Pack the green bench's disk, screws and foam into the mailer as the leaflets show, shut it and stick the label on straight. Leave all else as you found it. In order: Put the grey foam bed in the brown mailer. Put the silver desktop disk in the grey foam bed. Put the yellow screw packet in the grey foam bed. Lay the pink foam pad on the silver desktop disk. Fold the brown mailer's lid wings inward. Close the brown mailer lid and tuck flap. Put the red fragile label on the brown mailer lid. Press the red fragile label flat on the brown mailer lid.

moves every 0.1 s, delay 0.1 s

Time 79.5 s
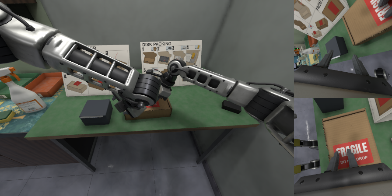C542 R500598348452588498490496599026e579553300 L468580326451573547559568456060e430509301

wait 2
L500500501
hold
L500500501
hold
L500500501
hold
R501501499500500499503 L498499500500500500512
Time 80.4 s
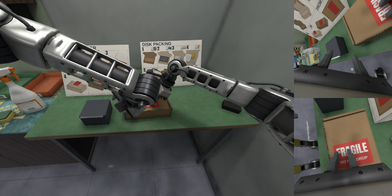C542 R500598348452588498490497599026e579553300 L468580326450573546559568456060e431509301

R505483500 L484492499
R511463501500500499519 L468484498500500500512
R526458503 L461481497
R542469503500500500518 L462482497500500500505
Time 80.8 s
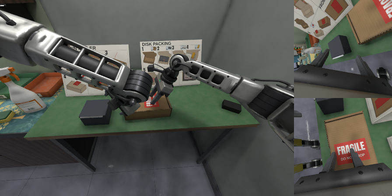C543 R502591348453588498490497599047e581549300 L461577326450573546559568456084e423507298

R550477504 L471486498
R551478503500499500517 L480490499
R551478503 L489495500
R550479503499500500508 L495498500
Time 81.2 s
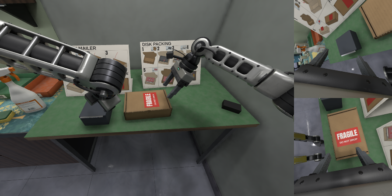C542 R519580350453588499490496599079e592544295 L449571325450573546559568456089e409503291

R540484503
R527489502
R513494501
R505498501
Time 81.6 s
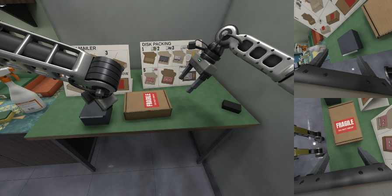C542 R539572351453588498490497599090e599541291 L447570325450573546559568456089e408503291

hold
hold
hold
hold
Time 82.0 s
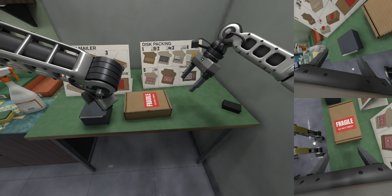C542 R541571351453588498490497599090e600540290 L447570325450573546559568456089e408503291

hold
hold
hold
hold
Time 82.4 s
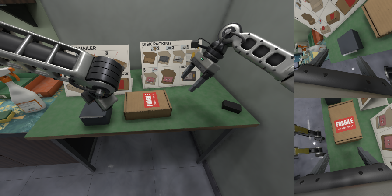C542 R541571351453588498490497599090e600540290 L447570325450573546559568456089e408503291

hold
hold
hold
hold
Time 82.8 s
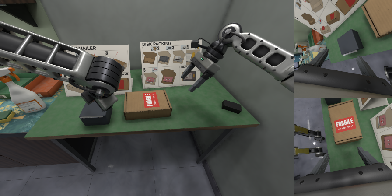C542 R541571351453588498490497599090e600540291 L447570325450573546559568456089e408503291

done
